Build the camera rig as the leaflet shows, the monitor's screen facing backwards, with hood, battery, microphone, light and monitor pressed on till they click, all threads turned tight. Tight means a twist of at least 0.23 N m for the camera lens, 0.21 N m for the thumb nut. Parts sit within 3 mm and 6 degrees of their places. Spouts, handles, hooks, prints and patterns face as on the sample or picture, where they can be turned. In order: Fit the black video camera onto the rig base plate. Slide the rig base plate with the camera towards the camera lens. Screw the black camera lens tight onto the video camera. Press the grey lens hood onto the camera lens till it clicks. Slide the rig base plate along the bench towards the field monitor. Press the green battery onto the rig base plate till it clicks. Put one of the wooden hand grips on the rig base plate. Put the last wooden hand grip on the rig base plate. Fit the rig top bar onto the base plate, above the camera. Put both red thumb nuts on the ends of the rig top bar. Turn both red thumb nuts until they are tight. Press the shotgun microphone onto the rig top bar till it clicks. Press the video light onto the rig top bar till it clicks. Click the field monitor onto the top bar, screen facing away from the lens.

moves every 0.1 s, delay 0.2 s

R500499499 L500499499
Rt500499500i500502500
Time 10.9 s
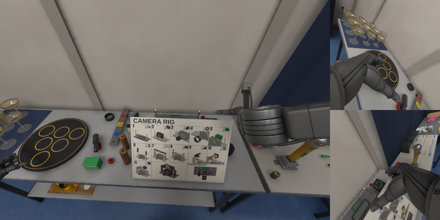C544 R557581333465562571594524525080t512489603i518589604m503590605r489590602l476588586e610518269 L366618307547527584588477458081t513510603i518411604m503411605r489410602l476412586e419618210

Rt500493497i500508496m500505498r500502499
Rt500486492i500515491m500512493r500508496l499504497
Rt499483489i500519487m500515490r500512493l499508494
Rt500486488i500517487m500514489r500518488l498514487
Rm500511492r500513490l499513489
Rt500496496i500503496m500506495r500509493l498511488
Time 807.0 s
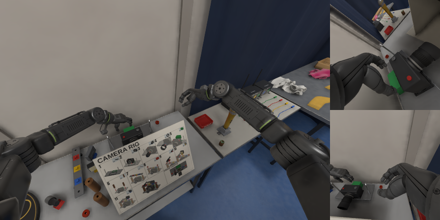C544 R523609376434573483476501597020t512523605i520555605m505556605r491533556l481534549e588580292 L440654369501599512416507446059t513496605i520425605m505424605r492466556l482467550e396584288

L475492434487498494500m500502500
L472491435487500494500m500501500l500500501e469476462
L471491435487501494500l500500501e472472462
L470491435487501494500r500499500
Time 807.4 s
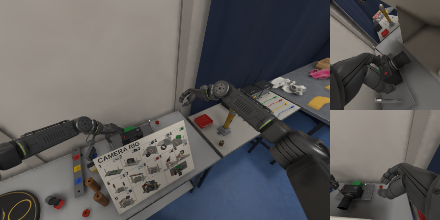C544 R523609377434573483476501597020t512523605i520555605m505556605r491533556l481534549e588580293 L432651345507600496418504443052t513493605i520429605m505427605r492467556l482467550e384577275

L470492435488501494500
L470492435488501494500
L470492435488501494500
L472494438488501494500
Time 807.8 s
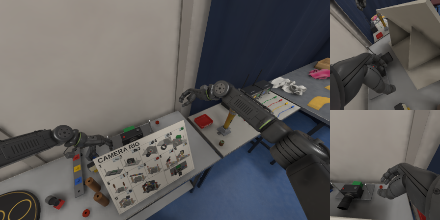C544 R523609377434573483476501597020t512523605i520555605m505556605r491533556l481534549e588581293 L423649325513598484418502443052t513493605i520429605m505428605r492466555l482467550e377568263

L475498444490501495500
L482505456492501496500
L488510470
L494510483497501499500
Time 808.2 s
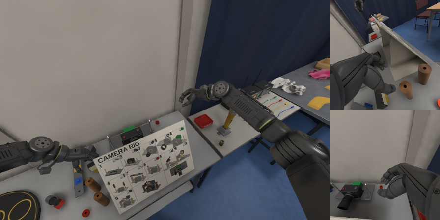C544 R523609377434573483476501597020t512523605i520555605m505556605r491533556l481534549e588581293 L416649309518595474417500444052t513493605i520429605m505428605r492466555l482467550e374560255

L498507491
hold
L501501497
hold
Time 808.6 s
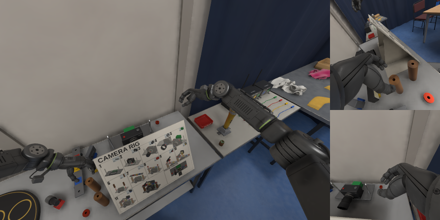C544 R523609377434573483476501597020t512523605i520555605m505556605r491533556l481534549e588581293 L414652305519594472417500444052t513493605i520429605m505428605r492466555l482467550e374560255

hold
hold
hold
L502509498500500499500
L503519496
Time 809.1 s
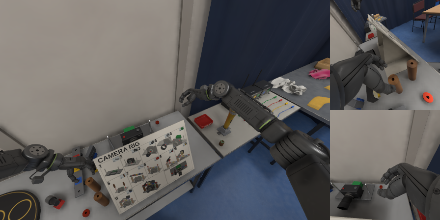C544 R523609377434573483476501597020t512523605i520555605m505556605r491533556l481534549e588581293 L414652305518594472417499444052t513493605i520429605m505428605r492466555l482467550e374560255

L504528495
L504531494t500497500i500503500m500503500
L503529495t500495500i500505500m500505500
L503524495i500505500
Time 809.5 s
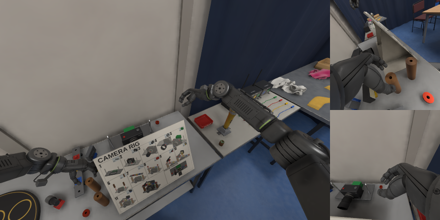C544 R523609377434573483476501597020t512523605i520555605m505556605r491533556l481534549e588581293 L415659304520594471417500444051t513492605i520429605m505429605r492466555l482467550e375565257

L503516496t500496500i500504500m501505500
Lt500496500m500502500l500500499
Lt500499500m500502500
Lt500497500i500502500m500502500
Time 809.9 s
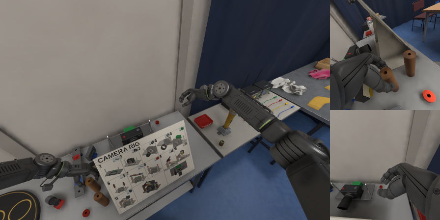C544 R523609377434573483476501597020t512523605i520555605m505556605r491533556l481534549e588581293 L416666303520594471417500444040t513487605i520435605m505434605r492466555l482467550e376569258

Lt500490499i500506500m500506499r500500498l501500499
Lt500496500i500504500m500504500r500501500l500500501
Lt500496500i500505500m500505500l500500501
Lt500502500i500505500m500499500r500500501
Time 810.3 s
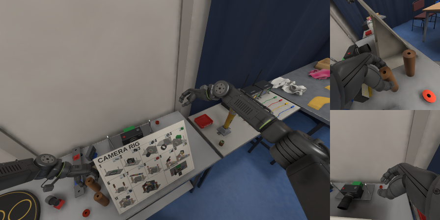C544 R523609377434573483476501597020t512523605i520555605m505556605r491533556l481534549e588581293 L416666303519594471417500444030t513481604i520439605m505438605r492466555l482467549e376569258

hold
Lt500494499i500501500m500503500
Lt501484497i500503499m500507499r500500498l501500498
Lt502477494i499507498m500511497
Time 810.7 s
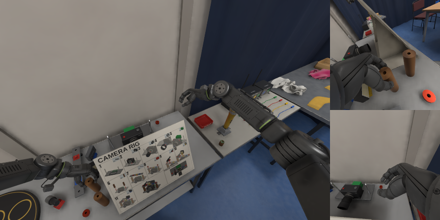C544 R523609377434573483476501597020t512523605i520555605m505556605r491533556l481534549e588581293 L416666303519594471417500444030t513483604i520442606m505439605r492466556l482467550e376569258

Li499510497r500500497
Lt501481494i499511497m500512496l501500498
Lr500500498
Lr500500498l500500498
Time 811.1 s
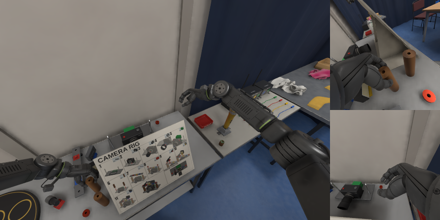C544 R523609377434573483476501597020t512523605i520555605m505556605r491533556l481534549e588581293 L416666303519594471417500444025t513478604i520443605m505440605r492466552l483467548e376569258

Li498509498r500500498l500500498
hold
Lr500500498l500500498
hold
L501497499
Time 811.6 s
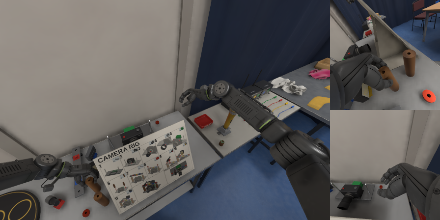C544 R523609377434573483476501597020t512523605i520555605m505556605r491533556l481534549e588581293 L416666303519594471417500444024t513479604i520443605m505440605r492467550l483467546e376569258

L502487500500499500500r499499498l500499499
L504475504500498499500
L513467515501494498500
L523465528502490496500
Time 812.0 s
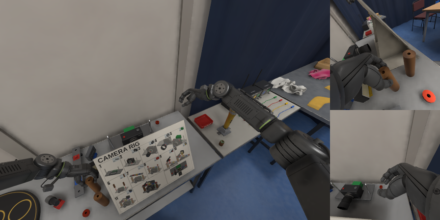C544 R523609377434573483476501597020t512523605i520555605m505556605r491533556l481534549e588581293 L416664303519594471417500444024t513479604i520443605m505440605r492466548l482467544e375567257

L533468540502486494500
L538472547502483493500
L541474551503481493500
L543475552503480493500
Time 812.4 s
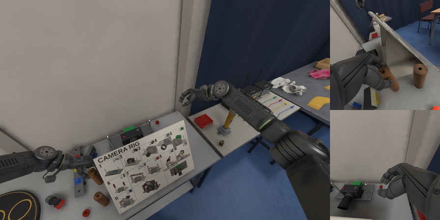C544 R523609377434573483476501597020t512523605i520555605m505556605r491533556l481534549e588581293 L424653315528593476426505433024t513479604i520443605m505440605r491466548l482466544e375566259

L544476552504479495500e509511523
L544475551504479497500
L543475549504479499500
L542475547504480500500
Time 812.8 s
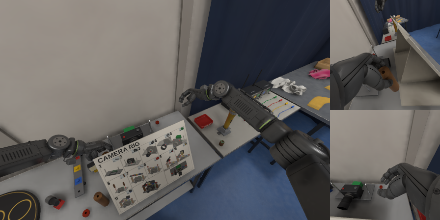C544 R523609377434573483476501597020t512523605i520555605m505556605r491533556l481534549e588580293 L436647329536592484440510421024t513479604i520443605m505440605r491466548l482466544e378569264

L542474545504480501500
L542473545505480501500
L543472546507479502500
L543471549509478501500
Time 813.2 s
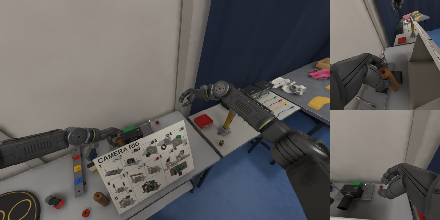C544 R523609377434573483476501597020t512523605i520555605m505556605r491533556l481534549e588581293 L449640345538593495458512410024t513479604i520443605m505440605r491466548l482466544e382570274

L544470550511478501500
L544470550512478501500
L542472547513479500500
L539476543512480500500e542527532
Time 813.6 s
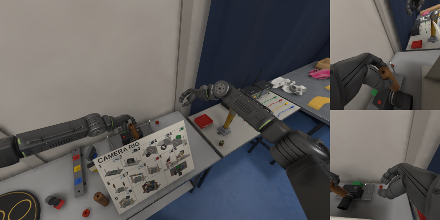C544 R523609377434573483476501597020t512523605i520555605m505556605r491533556l481534549e588581293 L463631360535593511478520404024t513479604i520443605m505440605r491466548l482466544e390579284

L532486535510484500500
L524497525508488500500
L515505515
L508507507503495501500
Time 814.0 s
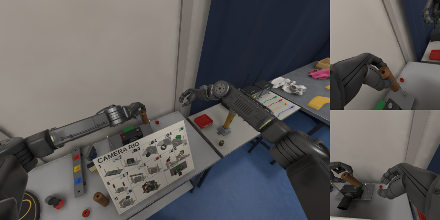C544 R523609377434573483476501597020t512523605i520555605m505556605r491533556l481534549e588580292 L475624375531590530498532405024t513479604i520443605m505440605r491466548l482466544e402586292

hold
L501502500
hold
L500500499500500500500
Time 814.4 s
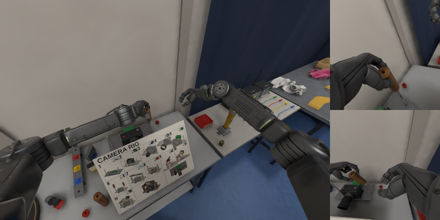C544 R523609377434573483476501597020t512523605i520555605m505556605r491533556l481534549e588580292 L477626378529590533502534406024t513479604i520443605m505440605r491466548l482466544e405589294

hold
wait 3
L500505499502500500500
L500510499503500501500
L500512499503500501500
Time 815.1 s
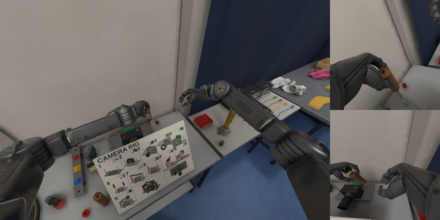C544 R523609377434573483476501597020t512523605i520555605m505556605r491533556l481534549e588580292 L477626378529590533502534406024t513479604i520443605m505440605r491466548l482466544e405589294

L500509499
L500505499
L500503500
L500501501
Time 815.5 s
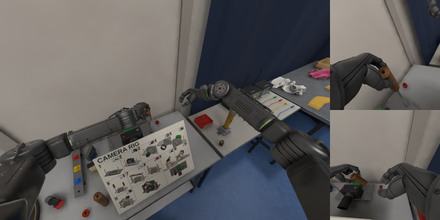C544 R523609377434573483476501597020t512523605i520555605m505556605r491533556l481534549e588580292 L477630378529589536501537407024t513479604i520443605m505440605r491466548l482466544e406591293

L500500503499500500500
L500498508493500500500
L500496513486500500500
L500495517481500500500
